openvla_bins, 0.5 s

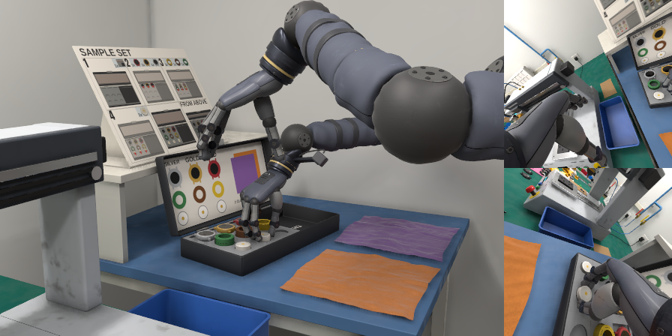R 23 142 1157, 0 98 20, -82 11 -56, 26, tips 15 23 124, 24 63 126, 7 65 126, -10 41 60, -21 40 54. L -13 -25 854, 1 98 20, 97 4 -22, 96, tips 15 12 123, 21 -106 124, 4 -106 125, -13 -107 122, -28 -104 102. Base. Camera 432, 0 -98 -20

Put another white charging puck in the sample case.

128 128 128 128 128 128 106 128 122 128 128 138 128 128 136 128 128 128 130 127 128 129 128 128 128 128 128 128 255 128 128 128 128 128 128 128 128 128 128 128 128 128 128 128 128 128 128
